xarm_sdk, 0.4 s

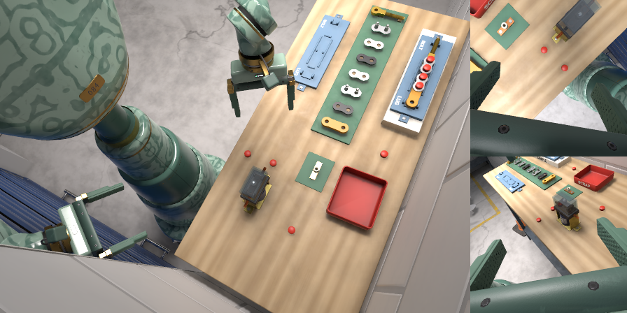R 298 -160 278, 37 82 -42, 90 -42 -3, 110. L 406 194 260, 20 -24 -95, -79 -61 -1, 110. Base. Camera 642 -100 925, -31 22 -92, 82 55 -15
right.set_servo_cartesian([298.2, -160.4, 278.3, -176.4, -64.9, 61.6])
right.set_gripper_position(850)
left.set_servo_cartesian([406.1, 194.2, 260.4, -179.7, -18.2, -52.2])
left.set_gripper_position(850)
base.move(0.0, 0.0, 0.0)

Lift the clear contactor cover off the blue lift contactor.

right.set_servo_cartesian([297.8, -159.2, 278.6, -176.6, -64.8, 61.8])
left.set_servo_cartesian([405.7, 195.4, 260.3, -179.7, -18.3, -52.2])
base.move(-5.7, 38.0, -10.6)
